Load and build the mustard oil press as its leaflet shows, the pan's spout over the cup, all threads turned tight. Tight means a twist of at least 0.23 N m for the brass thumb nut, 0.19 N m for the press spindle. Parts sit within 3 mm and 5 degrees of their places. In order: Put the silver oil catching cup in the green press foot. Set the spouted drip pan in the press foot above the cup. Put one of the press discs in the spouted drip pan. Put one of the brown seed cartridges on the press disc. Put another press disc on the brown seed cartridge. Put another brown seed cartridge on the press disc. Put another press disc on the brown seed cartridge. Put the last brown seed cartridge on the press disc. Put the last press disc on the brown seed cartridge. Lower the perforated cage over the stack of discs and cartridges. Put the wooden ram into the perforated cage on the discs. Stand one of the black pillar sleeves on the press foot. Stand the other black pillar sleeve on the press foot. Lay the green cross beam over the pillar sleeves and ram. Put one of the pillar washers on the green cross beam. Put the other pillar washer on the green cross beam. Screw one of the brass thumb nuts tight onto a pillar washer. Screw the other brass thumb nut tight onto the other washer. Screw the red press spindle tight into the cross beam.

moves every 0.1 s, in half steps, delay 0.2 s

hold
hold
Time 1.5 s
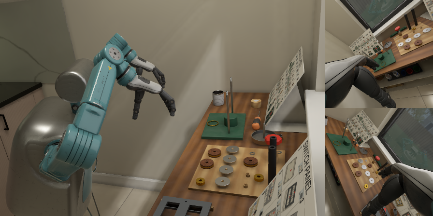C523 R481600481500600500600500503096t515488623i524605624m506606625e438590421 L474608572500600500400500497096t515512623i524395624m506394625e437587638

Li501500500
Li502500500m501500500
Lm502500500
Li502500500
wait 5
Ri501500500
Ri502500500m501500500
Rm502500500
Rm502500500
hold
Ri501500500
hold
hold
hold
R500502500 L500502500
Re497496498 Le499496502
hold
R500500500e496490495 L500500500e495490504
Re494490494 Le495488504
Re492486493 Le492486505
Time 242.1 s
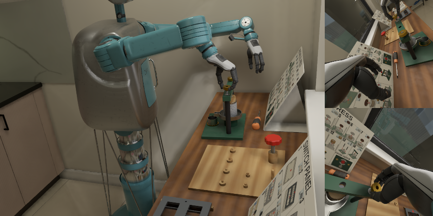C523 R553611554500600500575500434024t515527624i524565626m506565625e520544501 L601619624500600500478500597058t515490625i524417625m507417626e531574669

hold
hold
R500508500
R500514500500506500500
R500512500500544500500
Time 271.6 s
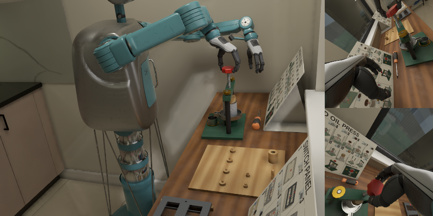C523 R560599574500600500560500420048t514515624i524576626m506578625e521539526 L600618624500600500478500597058t515490625i524417625m507417626e531574669

hold
hold
hold
R502502501t501510499i499495499m500495499
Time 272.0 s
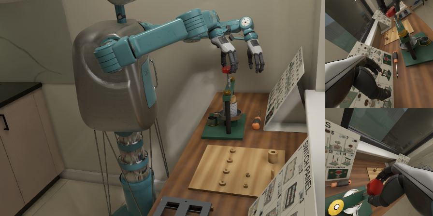C523 R560599574501600499533499406048t516515624i524576626m506578625e522543533 L601618624500600500478500597058t515490625i524417625m507417626e531575670

R501502498t500499500i500499500m500499500
R505502489i500501500m500501500
R508500479502498501500t500499500i500502500m500502500
R521502480500484500500t501500500i500503500m500503500
R535502489500470500500t500502500i500504500m500504500
R548502490498462499500t501502500i500507500m500506500e505514480
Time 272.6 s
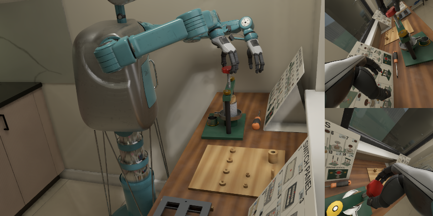C523 R561599572500600501535500406057t515506624i524578626m506579625e522543530 L600619625500600500478500597058t515490625i524417625m507417626e531575670

R553502486498460499500t500506500e507518474
R544504478498460499500t499509500m501503500e505514461
R530504469500460500500t497510500
R513504463500458500500t494510500
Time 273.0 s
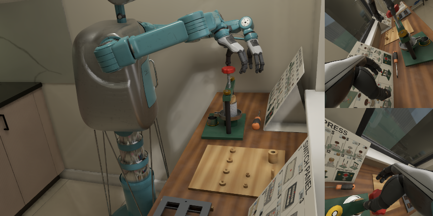C523 R568599571500600500556500417068t518501624i524584626m506584625e523545527 L601619625500600500478500597058t515490625i524417625m507417626e531575670

R495504462500458500500t491508500
R476504469499456502500t488503500e494508426
R465506484499456502500t487496500e491508434
R462506505500456500500t490490500e491502453
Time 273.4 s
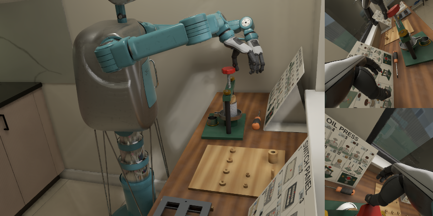C523 R572599564500600500578500438052t521518624i524585626m507585625e522545511 L601619624500600500478500597058t515490625i524417625m507417626e531575669

R463506522498456499500t495487500e493496470
R470504538498458499500t499486500
R479504550500458500500t503488500
R492502559502458501500t507491501
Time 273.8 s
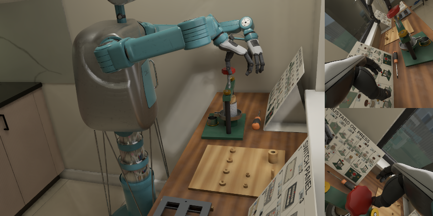C523 R566600564500600500592500460055t507516624i524585626m507585625e521545504 L601619624500600500478500597058t515490625i524417625m507417626e531575669

R507502562500458500500t511496501
R523502558501460498500t513501502
R534502549501460498500t513506501
R542504528500460500500t508510501e502510504
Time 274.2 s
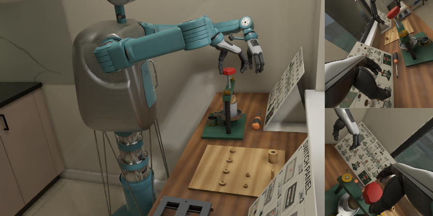C523 R564601576500600500600500493073t509497623i524585626m507585625e522547507 L600618624500600500478500597058t515490625i524417625m507417626e531575670

R540504511500460500500t503512501e499508490
R536502491501460498500t498512501e497512475
R529502475501460498500t495510500e494512464
R517506464500458500500t490506500
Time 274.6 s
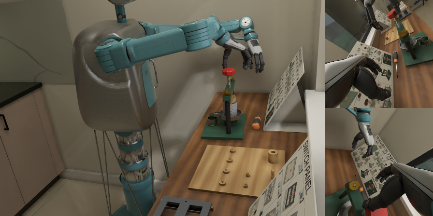C523 R570601582500600500598500518068t524502624i524585626m507585625e522548508 L601618625500600500478500597058t515490625i524417625m507417626e531575670

R502506459500458500500t487499500
R480508464500458500500t488491500
R463508475500456500500t490485500
R452508494500456500500t495482500
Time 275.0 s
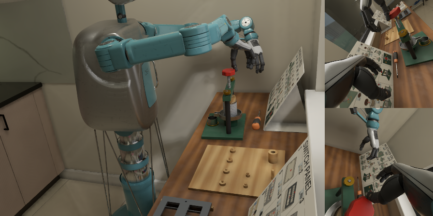C523 R575601577500600500590500544048t521523624i524585626m507585625e521550500 L601619625500600500478500597058t515490625i524417625m507417626e531575670

R444506511502458501500t500483500
R446504528502458501500t504488500
R450502540500460500500t508494501e503502507
R461502549500460500500t510500501e510504522
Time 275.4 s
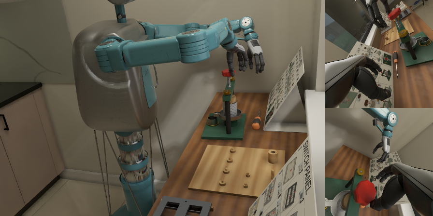C523 R565602575500600500570500571066t505504623i524585626m507585625e518554492 L601619624500600500478500597058t515490625i524417625m507417626e531575669

R474502554502458501500t511505501e514510532
R494504552502458501500t508510501
R512504542501460498500t503511500
R524504526501460498500t498512500
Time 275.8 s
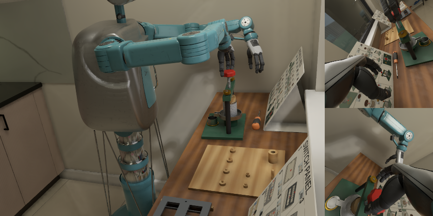C523 R558603584500600500547500588073t519497624i524585626m507585625e520555497 L600618624500600500478500597058t515490625i524417625m507417626e531575670

R533502511501458498500t494511500
R537504492500458500500t492506500
R534506479500456500500t490499501
R519508465500456500500t488492501
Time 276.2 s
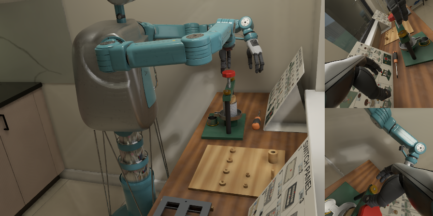C523 R562603590500600500521500598055t526516624i524585626m507585625e523560506 L600618625500600500478500597058t515490625i524417625m507417626e531575670

R502508454500458500500t488487501
R482508452500458500500t492483500
R470508456500462500500t499482500
R473504474500474500500t505487500
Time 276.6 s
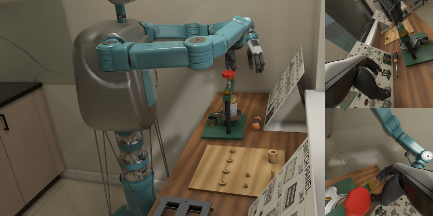C523 R565603584500600500491500600053t508517624i524585626m507585625e523563507 L601619625500600500478500597058t515490625i524417625m507417626e531575670

Rt508492501
R496500500t509497501
Rt508501501e500492500
Rt507505501
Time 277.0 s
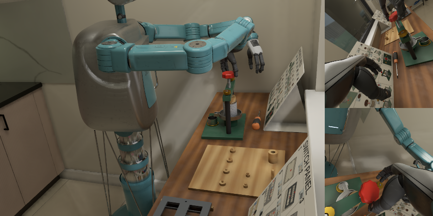C523 R561604579500600500476500597071t510500624i524585626m507585625e522565505 L601619624500600500478500597058t515490625i524417625m507417626e531575670

Rt507507501
Rt506508501
Rt506510500
Rt505511500
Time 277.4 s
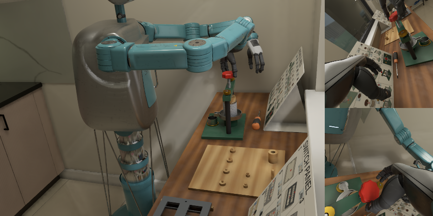C523 R561604579500600500476500597071t514500624i524585626m507585625e522564505 L601619624500600500478500597058t515490625i524417625m507417626e531574669

Rt505512500
R495500504t505512500
R484500500502486501500t505512500
R470502496502470501500t505513500
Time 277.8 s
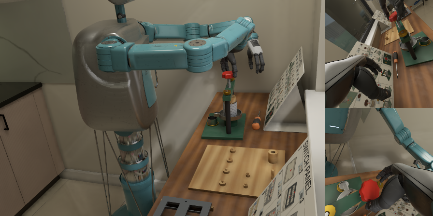C523 R561604578500600500476500597068t515502624i524585626m507585625e522564505 L601619624500600500478500597058t515490625i524417625m507417626e531574669

R454502495499462502500t506514500
R444502499499460502500
R444502511502460501500t504516500
R453502520502458501500t499516500
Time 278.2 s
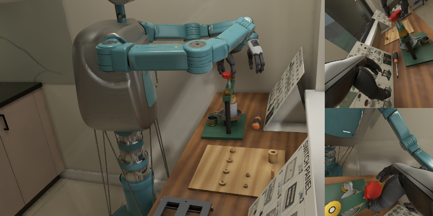C523 R555605576500600500457500590067t518503624i524585626m507585625e522565505 L601619624500600500478500597058t515490625i524417625m507417626e531574669

R467502527500458500500t495513500
R482502529500460500500t493507500
R499502532500470500500t492502500e510490557
R516502535500482500500t491497500e508486561
